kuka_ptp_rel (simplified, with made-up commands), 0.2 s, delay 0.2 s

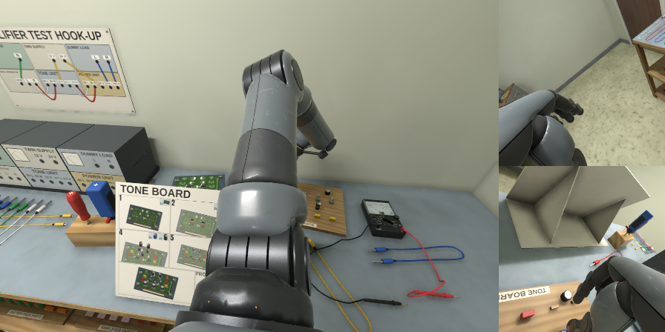R joints -14 120 -105 83 48 82 10, 29 -679 99, 1 -3 -100, 82 57 -1, 11, tips 17 25 124, 25 62 125, 6 44 75, -13 40 66. L joints 55 74 -21 121 72 -96 51, 556 242 384, 0 0 -100, -100 0 0, 96, tips 17 13 122, 29 -106 123, 6 -107 125, -18 -107 121. Torso joints 686. Base. Head -83 35. Camera 61 -87 608, 10 -81 -58, -99 -12 0

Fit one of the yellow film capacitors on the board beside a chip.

R: PTP_REL {A1 -3.19, A2 -4.28, A3 -3.47, A4 -3.97, A5 -0.89, A6 5.05, A7 -8.36}
R: GRIP(2.4)
R: SET_thumb({thumb_x 0.0, thumb_y 1.6, thumb_z -0.6})
R: SET_index({index_x -0.1, index_y -2.1, index_z -1.0})
R: SET_middle({middle_x 0.0, middle_y 0.0, middle_z -2.2})
R: SET_ring({ring_x 0.0, ring_y 0.0, ring_z -1.9})
